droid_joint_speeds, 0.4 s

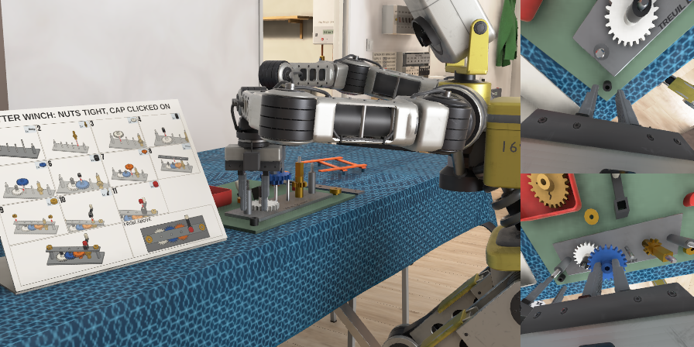R joints 102 5 -91 80 -78 92 -92, 434 46 100, 0 0 -100, -22 -98 0, 19. L joints 98 50 -94 110 95 -90 -14, 418 203 52, 0 0 -100, -96 -30 0, 32. Torso joints 241. Base. Camera -129 1415 367, 40 -90 -19, -92 -40 0

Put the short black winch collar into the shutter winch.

[-0.09, 0.01, -0.06, 0.04, -0.08, -0.09, 0.02, 1.00, -0.12, 0.00, -0.05, 0.01, -0.12, 0.11, 0.01, 0.71, 0.000, 0.000, 0.000, 0.000]
